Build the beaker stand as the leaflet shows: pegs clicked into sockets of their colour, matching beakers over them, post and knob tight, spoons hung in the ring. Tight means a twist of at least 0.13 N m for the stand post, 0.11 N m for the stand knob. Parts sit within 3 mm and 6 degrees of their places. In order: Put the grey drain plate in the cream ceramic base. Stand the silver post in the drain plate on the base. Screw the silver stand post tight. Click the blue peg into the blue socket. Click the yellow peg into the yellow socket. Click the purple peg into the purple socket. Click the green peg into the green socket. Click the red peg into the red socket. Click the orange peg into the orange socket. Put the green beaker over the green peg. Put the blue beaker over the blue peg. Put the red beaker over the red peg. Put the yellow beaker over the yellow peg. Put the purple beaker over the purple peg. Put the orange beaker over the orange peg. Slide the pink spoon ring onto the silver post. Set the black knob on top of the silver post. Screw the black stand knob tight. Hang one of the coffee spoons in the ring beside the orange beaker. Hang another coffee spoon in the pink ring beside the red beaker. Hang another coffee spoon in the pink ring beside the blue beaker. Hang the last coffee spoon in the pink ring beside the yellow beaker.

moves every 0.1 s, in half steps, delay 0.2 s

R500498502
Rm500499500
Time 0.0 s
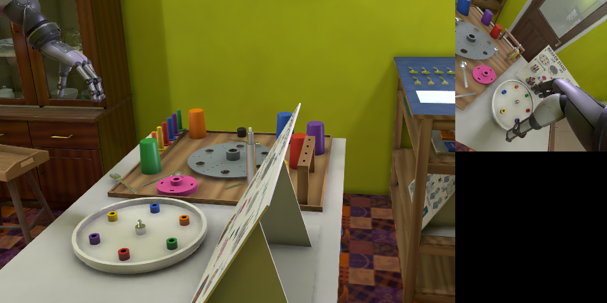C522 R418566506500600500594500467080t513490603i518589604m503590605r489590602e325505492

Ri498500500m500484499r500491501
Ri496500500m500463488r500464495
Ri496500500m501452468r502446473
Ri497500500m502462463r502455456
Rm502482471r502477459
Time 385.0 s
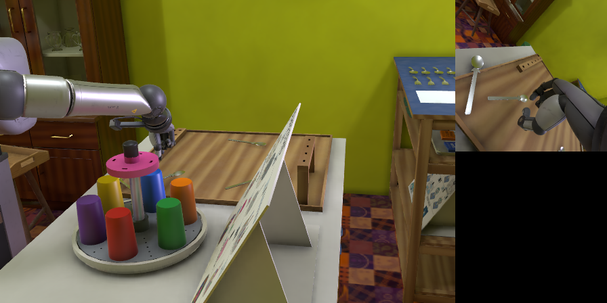C522 R452615536500600505504495600010t514523590i515555592m505536562r492534555e399554464

R502524540500452500500
R500524538500452500500
R500528534502452500500
R501530528502452500500
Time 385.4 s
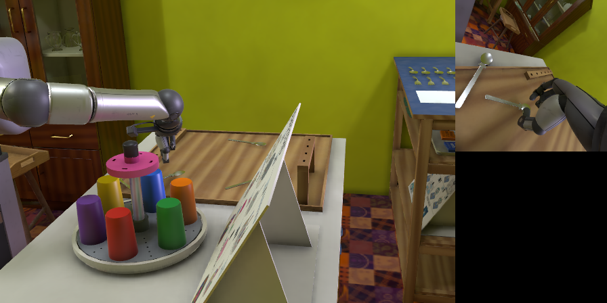C522 R453619542499600506476494597010t514523590i515555592m505536562r492534555e406560473

R500534518500452500500
R499534512500456500500
R499530506500464500500
R498522502500474500500
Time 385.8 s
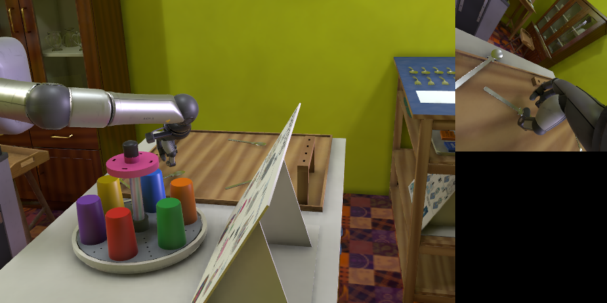C522 R453624547497600506450493586010t514523590i515555592m505536562r492534555e412565483

hold
R500504500
hold
hold
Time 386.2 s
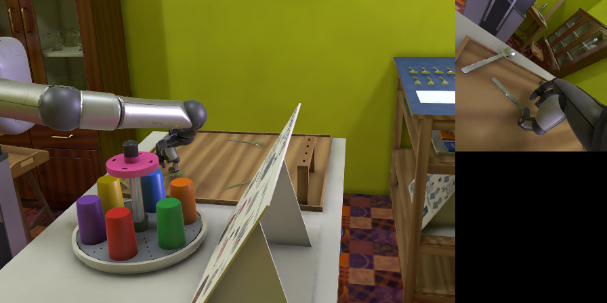C522 R453629547495600506436493576010t514523590i515555592m505536562r492534555e414568489

hold
R498502502
R498506502500498500500
R498510502
R498512502
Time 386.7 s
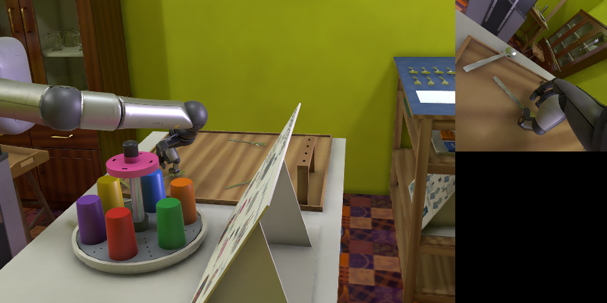C522 R454629547496600505435493576010t514523590i515555592m505536562r492534555e414568490

R498512500
R498512500
R498512500
R498512502
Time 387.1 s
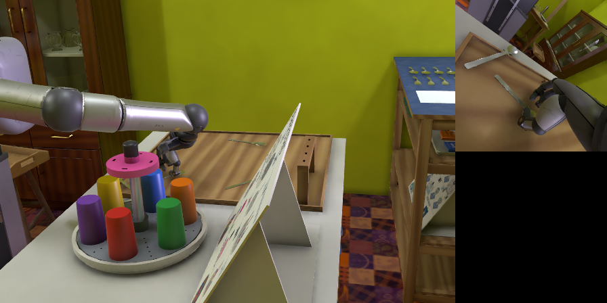C522 R453631547495600506435493575010t514523590i515555592m505536562r492534555e414569491

R500514502
R500514502
R498510500
R498498502
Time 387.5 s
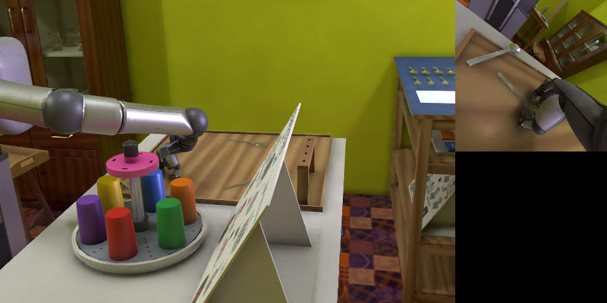C522 R453633547495600506435493575010t514523590i515555592m505536562r492534555e414570491

Rt500499501
R498498502
Rt500499501
Rt500499501
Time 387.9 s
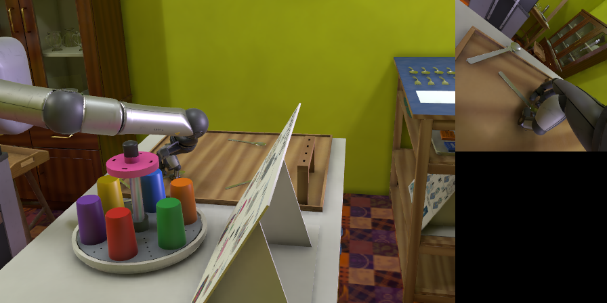C522 R453634547495600505435493575010t514523590i515555592m505536562r492534555e414570491

hold
Rt500504501i500496500
Rt500505500i500495500
hold
R498500500i500495500
Ri500495500
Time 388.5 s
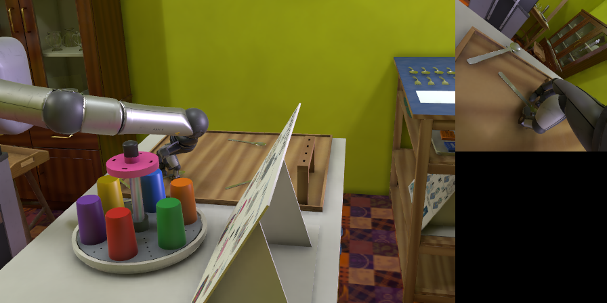C522 R453634547495600505435493575005t514526591i515552592m505536562r492534555e414570491

R498498500t500501500i501495500
Rt500502500i501495500
Rt500503500i501495499
Rt500504500
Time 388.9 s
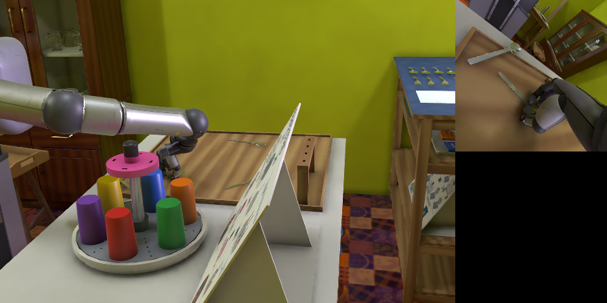C522 R453634547495600505435493575001t514528590i516547592m505536562r492534555e414570491

Rt500499500i500499500
Rt500502498i500497498m500500499r500500499
Rt501503497i501496497m500500497r500500497
R498500502t501504498
R498500502t501505498i501496498m500500497
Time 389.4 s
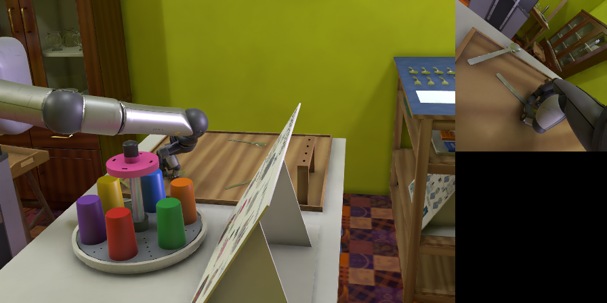C522 R453634547495600506435493575000t514529591i516545592m505536562r492534555e414570491

Rm500500497r500500498
R498502502r500500498
Rm500500497r500500498
hold
